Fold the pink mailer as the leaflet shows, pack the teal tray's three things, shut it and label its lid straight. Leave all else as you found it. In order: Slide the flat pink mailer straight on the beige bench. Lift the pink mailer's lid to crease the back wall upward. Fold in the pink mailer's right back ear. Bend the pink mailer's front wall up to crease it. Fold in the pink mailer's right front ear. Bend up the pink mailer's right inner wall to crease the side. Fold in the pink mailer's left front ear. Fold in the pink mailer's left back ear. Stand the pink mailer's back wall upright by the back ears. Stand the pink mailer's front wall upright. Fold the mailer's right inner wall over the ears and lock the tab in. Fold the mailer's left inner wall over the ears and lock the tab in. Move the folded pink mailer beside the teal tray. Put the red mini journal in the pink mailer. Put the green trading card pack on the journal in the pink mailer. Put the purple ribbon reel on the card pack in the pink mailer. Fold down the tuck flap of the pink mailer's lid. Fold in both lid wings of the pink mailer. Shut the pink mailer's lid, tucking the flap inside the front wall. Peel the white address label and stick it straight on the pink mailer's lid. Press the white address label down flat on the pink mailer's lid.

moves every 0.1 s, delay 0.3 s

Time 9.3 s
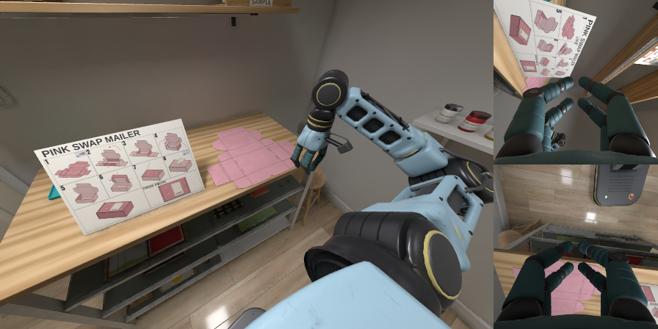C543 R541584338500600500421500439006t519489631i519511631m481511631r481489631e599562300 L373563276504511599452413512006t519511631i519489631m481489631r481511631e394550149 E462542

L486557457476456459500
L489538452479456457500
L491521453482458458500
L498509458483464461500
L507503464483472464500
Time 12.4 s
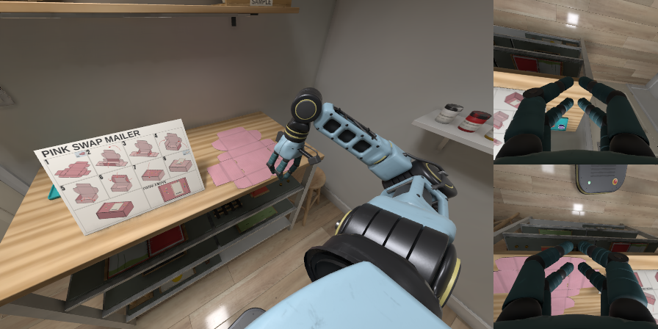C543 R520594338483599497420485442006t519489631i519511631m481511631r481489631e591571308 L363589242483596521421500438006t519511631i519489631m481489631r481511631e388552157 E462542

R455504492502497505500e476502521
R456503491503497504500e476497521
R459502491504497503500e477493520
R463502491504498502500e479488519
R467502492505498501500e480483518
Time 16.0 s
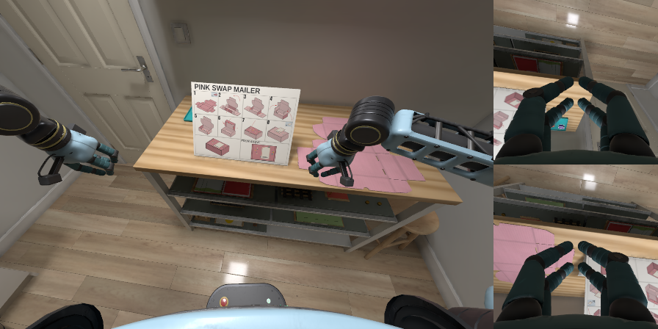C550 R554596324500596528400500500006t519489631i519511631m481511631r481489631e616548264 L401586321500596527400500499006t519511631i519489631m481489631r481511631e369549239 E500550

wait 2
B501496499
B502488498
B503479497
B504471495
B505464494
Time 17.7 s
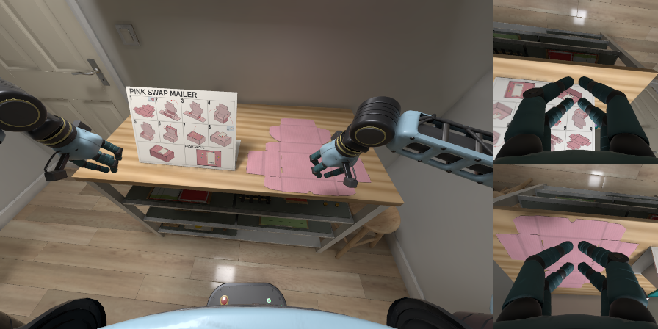C550 R554596324500596528400500500006t519489631i519511631m481511631r481489631e616548263 L402586322500596527400500500006t519511631i519489631m481489631r481511631e369549239 E500550

B509435489
B509438490
R499499499 B508443491
B508449491
B507455492
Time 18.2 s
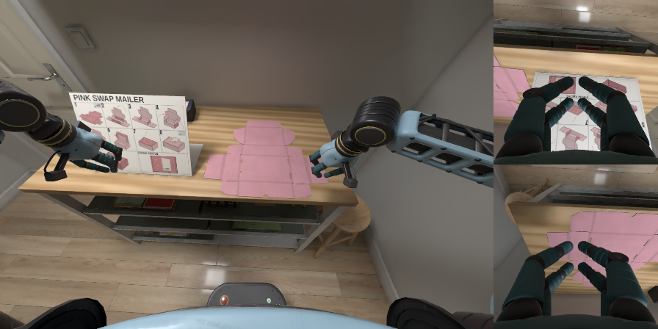C550 R554596324500596528400500500006t519489631i519511631m481511631r481489631e612548263 L402586322500596527400500500006t519511631i519489631m481489631r481511631e365549238 E500550

B506461494
B504468495
B503476496
B502485497
B501493499
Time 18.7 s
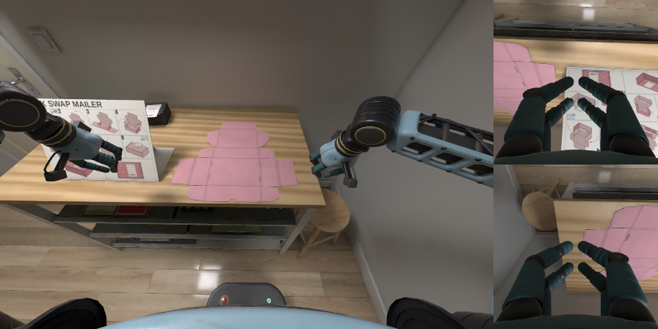C550 R554596323500596528400500500006t519489631i519511631m481511631r481489631e615548263 L401586322500596527400500500006t519511631i519489631m481489631r481511631e368549239 E500550

hold
hold
hold
hold
hold
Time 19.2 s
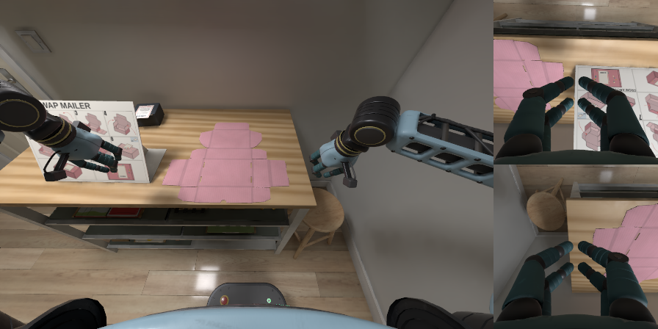C550 R554596324500596528400500500006t519489631i519511631m481511631r481489631e616548263 L402586322500596527400500500006t519511631i519489631m481489631r481511631e369549239 E500550

L518507511501500500500
R499501502 L533515522502500500500
R491507516501500500500 L545521531503500500500
R483515533502500500500 L550523534503501500500
R476520545503500500500 L552523535503501500500
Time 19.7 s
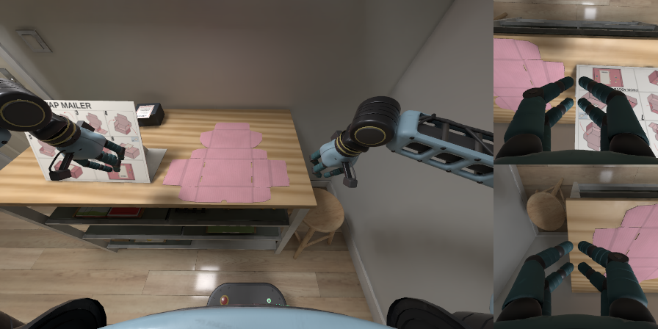C550 R554596324500596528400500500006t519489631i519511631m481511631r481489631e616548264 L406588325500596528400500500006t519511631i519489631m481489631r481511631e370551245 E500550

R473522550503501500500 L549524536503501500500
R472522550504501500500 L538525540504500500500
R472523550 L524527546504500500500
R472523550504500501500e461508534 L512528551504501500500
R472523551504500501500 L504530555504501500500
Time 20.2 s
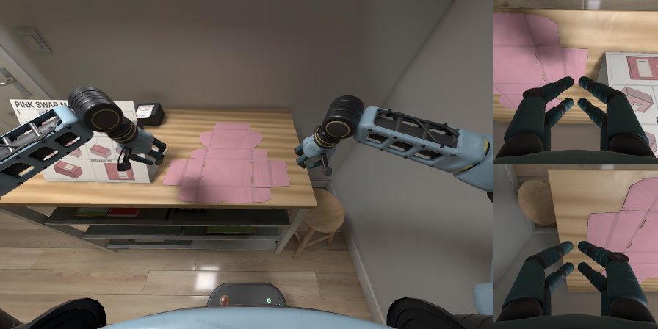C550 R545604341501595530400501501006t519489631i519511631m481511631r481489631e605551278 L426599340500595531400500501006t519511631i519489631m481489631r481511631e378560265 E500550

R472522551505500501500 L500530557e528511530
R472522551505501500500 L498530558504500500500e532509532
R472522551505501500500 L498530558
R473521548 L498529554504500500500
R481515533 L498520538
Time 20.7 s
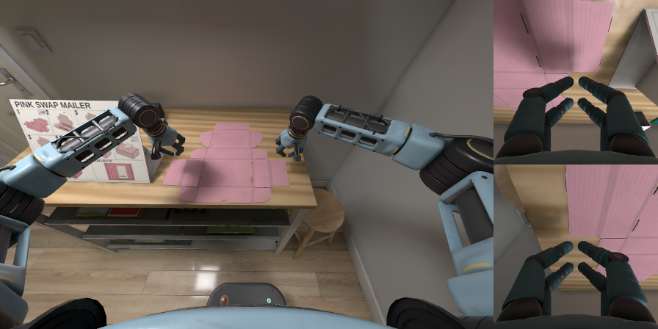C551 R534614363501594534400500502006t519489631i519511631m481511631r481489631e588555291 L429611364501594534400500502006t519511631i519489631m481489631r481511631e390566279 E500550

hold
L499501506502500501500
R500499499502500500500
L500498499
hold
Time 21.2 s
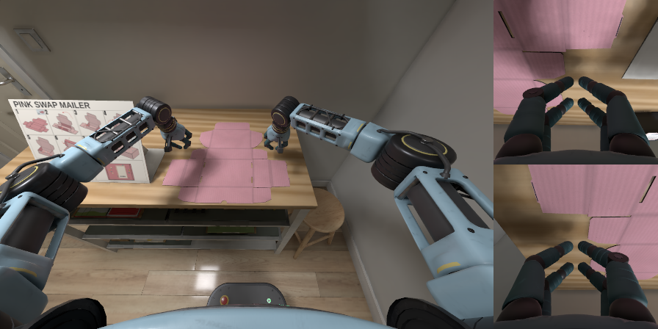C551 R527619376501593536400500502006t519489631i519511631m481511631r481489631e574558296 L429619378501593536400500502006t519511631i519489631m481489631r481511631e400568286 E500550

hold
hold
hold
hold
L501498499
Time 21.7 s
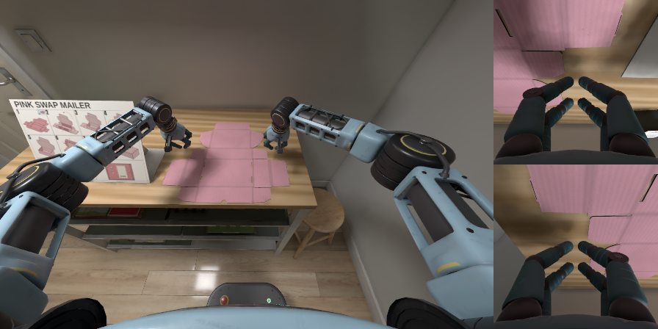C551 R526619376501593537400500502006t519489631i519511631m481511631r481489631e574559296 L428619379500593537400500502006t519511631i519489631m481489631r481511631e400568286 E500550

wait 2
R501515496 L501514496
R502529493 L502529493
R502533493 L502533492
R502525494 L502526493
R501514491 L501514490
R501506486 L501505486
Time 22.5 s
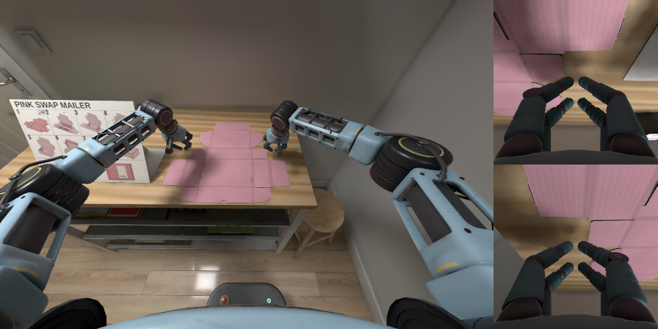C551 R527624376501593537400500502006t519489631i519511631m481511631r481489631e574561296 L429623378500593537400500502006t519511631i519489631m481489631r481511631e400569286 E500550

R503501481 L503501481
R506501477e518497494 L506500478
R508501476e520496493 L507500477
R509501476 L508500476
R511501477 L511500477
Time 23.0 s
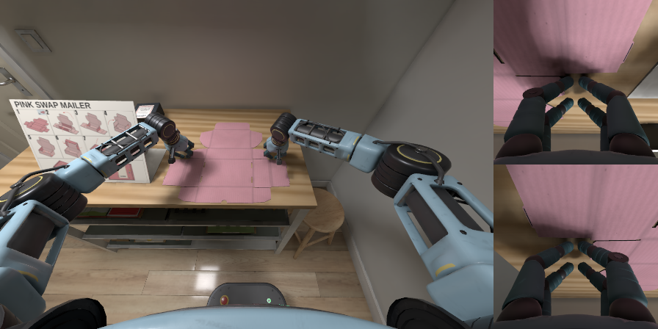C550 R527630371501593538400500502005t518489631i519511631m481511631r481489631e579563294 L429630373500593538400500502006t519511631i519489631m481489631r481511631e396573282 E500550

R514501477i500500501 L513499477
R516501478 L515500478t500499499
R517501478 L516500478
R518502478499499500500 L517499478i500499501
R520502477 L518499478
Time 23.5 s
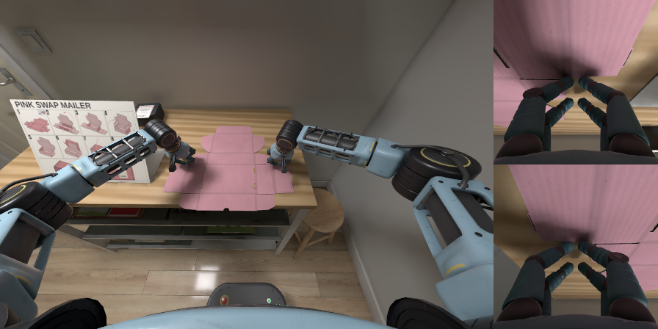C550 R530630363501592538400500502005t518489631i519511631m481511631r481489631e586562291 L433630364500593538400500502005t518511631i519490631m481489631r481511631e392573278 E500550

R521502478 L519500479i500498501
R522502477 L521500479t500501501
R525502476 L524500477i500498501e501501501
R527502475 L526500476
R523502478 L523500479i500497501
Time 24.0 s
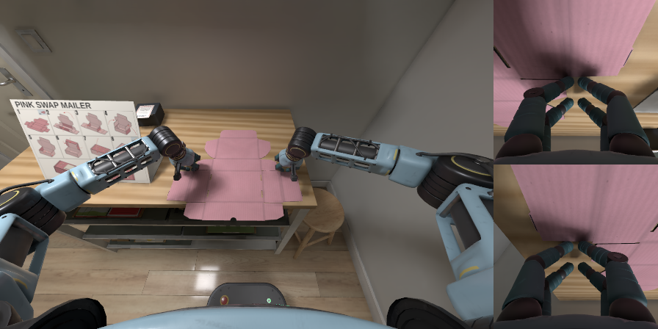C550 R538630354500593538400499501006t519489631i519511631m481511631r481489631e595562286 L440630355500593538400500502004t518510630i519490631m481489631r481511631e390574276 E500550

R517502484 L517500485
R512502489 L512500490
R510502492i500501500 L508500493i500496501
R507502496 L505500496
R505499500 L503497500
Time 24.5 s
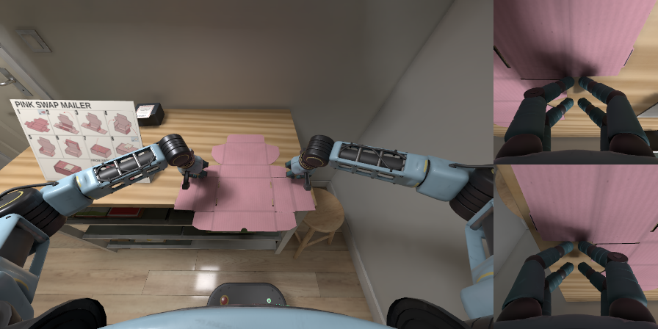C550 R547630345500593538400499501005t519489631i519511631m481511631r481489631e605560277 L449630347500593537400500502005t518511631i519491631m481489631r481511631e391575277 E500550

R503487505e499491503 L502485506i500495502
R502475509 L501474510
R500475508 L501475508i500499500
Ri500499500 L500485504i500502499
Li500503499
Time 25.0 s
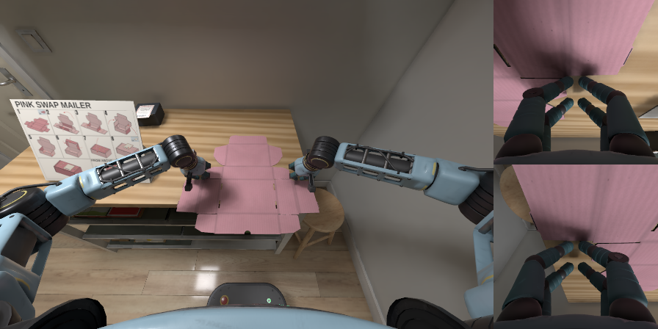C550 R549628345500593537400500501006t519489631i519512631m481511631r481489631e606558277 L451627347500593537400500502008t518511631i519487632m481489631r481511631e391574278 E500550

hold
hold
hold
hold
L499500499
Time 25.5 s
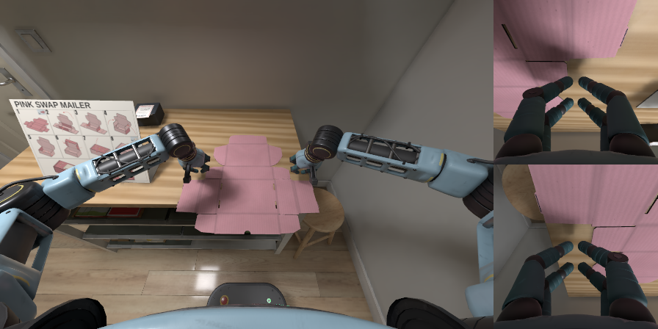C550 R549623347500593537400500501006t519489631i519511631m481511631r481489631e606557277 L451622348500593537400500502006t518511631i519489631m481489631r481511631e392572279 E500550

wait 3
R502498503500500508500t500494500i500506500m500506500r500494500
R503496506499500515500t500482500i500518500m500518500r500482500
R504495508499501520500t500471500i500529500m500529500r500471500
R504494509499500522500t500474500i500527500m500527500r500473500
R504494510499500523500
R504494510499500523500
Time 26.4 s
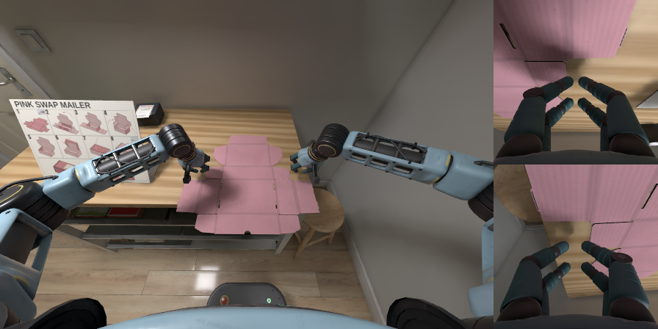C550 R549622348491593536401490502025t519479631i519520632m481520631r481480631e607557275 L451622348500593537400500502006t518511631i519489631m481489631r481511631e392572278 E500550

R505494510498501523500
R504494510498501523500 L502499497t500506500i500494500m500494500r500506500
R504495510499500523500 L512497487498500500500t500517500i500482500m500482500r500518500
R504495510499500523500 L524496475496500500500t500518500i500482500m500481500r500518500
R504495510499500523500 L532494466495500500500m500486500r500514500
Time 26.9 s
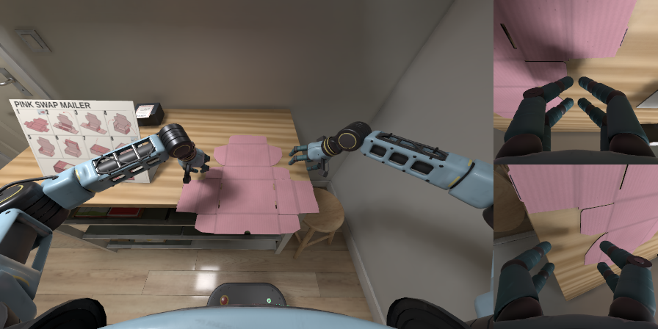C550 R550620353459584534411455503069t519457631i519542631m481542631r481458631e612560269 L451622348500593537400500502008t518512631i519488631m481488631r481512631e392572278 E500550

R504495510499501523500 L536494462495500500500
R503495509499501523500 L540499458498500500500
R503495509499501523500 L542505454502500500500
R503495509499501523500e491517506 L545509451505500500500i500499500
R503496509499500523500e488517508 L546510450506500499500
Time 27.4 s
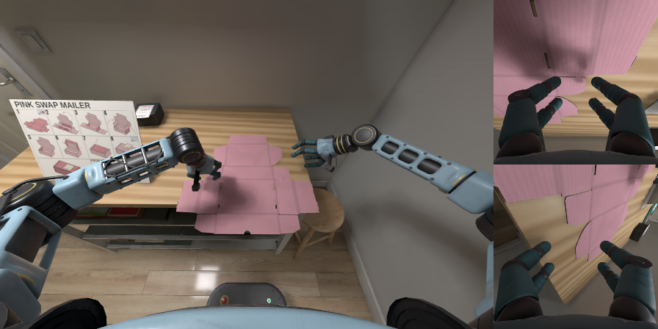C550 R551618357433567533431428505069t519457631i519543631m481543631r481457631e611565268 L463621335500595532400500502043t518530631i519471631m481471631r481529631e396574281 E500550

R503496510499500523500 L546510449507500499500
R503495510499501523500 L543511452506500499500
R502495510499501523500e479527510 L530513466
R501497508499501523500e476529511 L516515482502500500500
R496505505501499523500e468532512 L504516493
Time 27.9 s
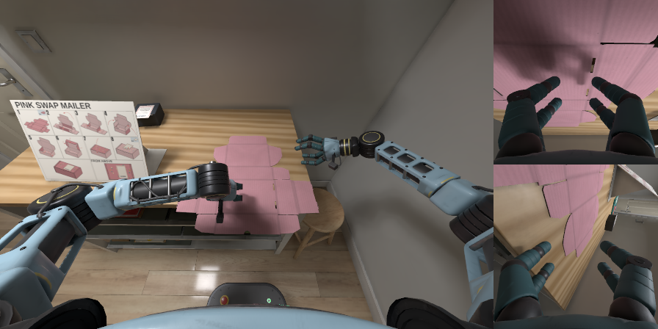C550 R552616361416544532455411506069t519457631i519543631m481543631r481457631e608571269 L481625317500592540400499501044t518530631i519470631m481470631r481530631e404581284 E500550

R491512501504498521500e463532514 L500516497
R491513498504498515500 L499511499
hold
L499503499
hold
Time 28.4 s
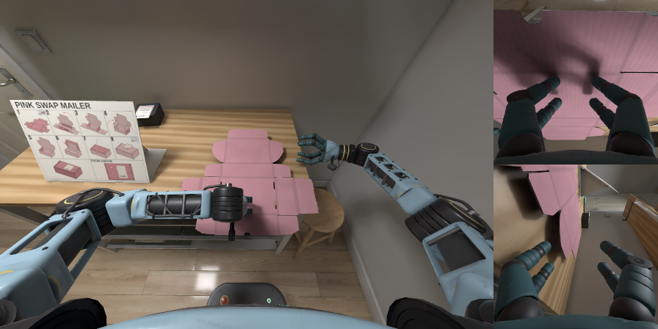C550 R551617364406515531486401504069t519457631i519543631m481543631r481457631e597583274 L487631310500591542400499501044t518530631i519470631m481470631r481530631e410586284 E500550

R499499499
hold
hold
R476499500500497500500e489506504 Lt500500499
R454499500500494500500e479510509
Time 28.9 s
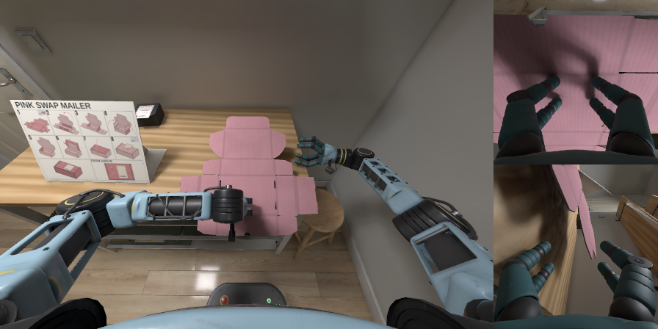C550 R551618364405510531490401503069t519457631i519543631m481543631r481457631e593586276 L487632310500591542400500501044t518530631i519470631m481470631r481530631e410586284 E500550

R437499501500491500500e470510514
R435498501500491500500e467505517 Le499497502
R446498500500492500500e471501516 Lt500500501
R461498500500494500500e477498513 L499499500
R478498499 L500495500
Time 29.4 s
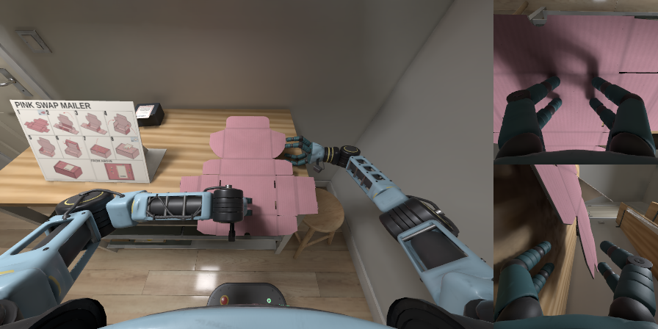C550 R536618365403510524490401503069t519457631i519543631m481543631r481457631e588589278 L487632310500591542400500501044t518530630i519470631m481470631r481530631e410586284 E500550

R490496499 L500491501
R497496498 L500486504499500500500
L500483508497500500500
L500485518494500500500
L500488527493500500500
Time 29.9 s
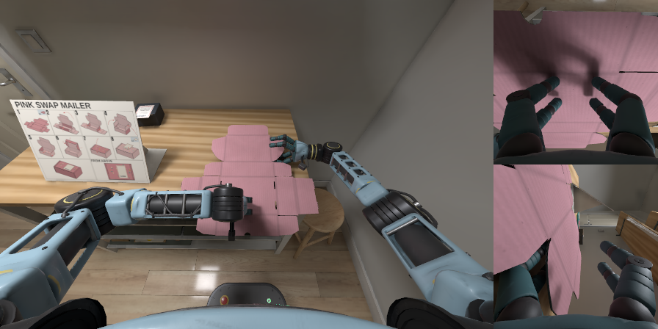C550 R523617365402510517490400502070t519457631i519543631m481543631r481457631e580589282 L487630311500591542400500501044t518530631i519470631m481470631r481530631e410585285 E500550

R500499499 L500492534493500500500
R500498499501499499500t500501500 L500495535494500500500
R499495495506496497500 L500505529496500499500
R498492490511492495500 L499516521
R497488486516492493500 L499521512
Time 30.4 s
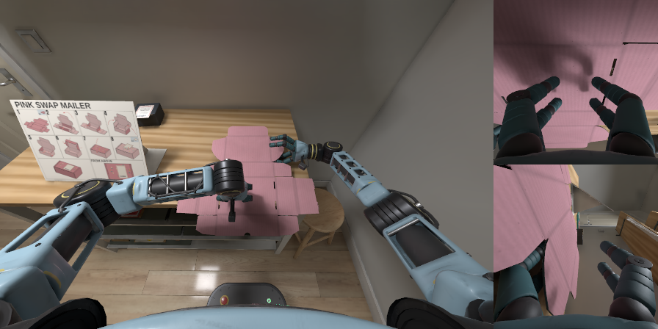C550 R523617365402510517490401502070t519457631i519543631m481543631r481457631e580589282 L487625322500594533400499501044t518530631i519470631m481470631r481530631e413581288 E500550

R497486484518494493500 L499519504500500500500
R497486482519496494500 L499515502
R497487482519497496500t500504500
R498487482518497497500t500505500
R498488482518497498500t500506500
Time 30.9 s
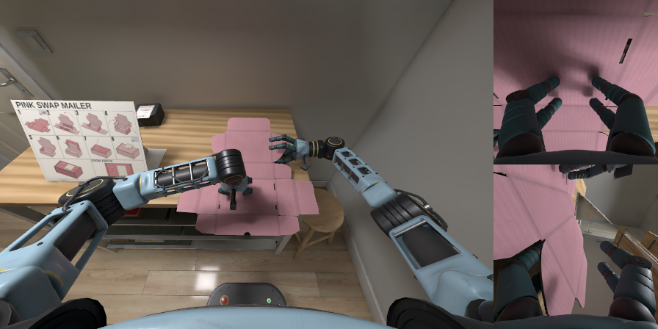C550 R523613360402516512482404479073t518454631i519543631m481543631r481457631e585589280 L487630328500595530400500501044t519530631i519470631m481470631r481530631e414582289 E500550

R498488482518497498500t501506500e518502484
R498489481518497499500t501506500e517501484
R499490479519497499500t501506500
R499492476519498500500
R500492474519498501500t500506500
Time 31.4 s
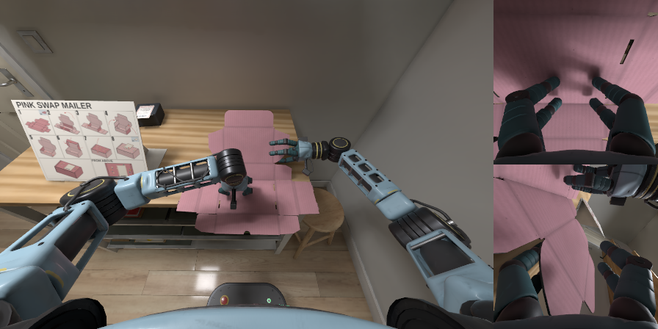C550 R522609354402517512479413456071t519455631i519543631m481543631r481457631e592591274 L487630328500596529400500501044t519530631i519470630m481470631r481530631e414582289 E500550

R500494473519498502500 Li500500502
R500496473520498501500 Lt500499501
R499499472520499501500
R499501473520500500500
R499502476517500500500t500503500i500495500m500494500r500506500
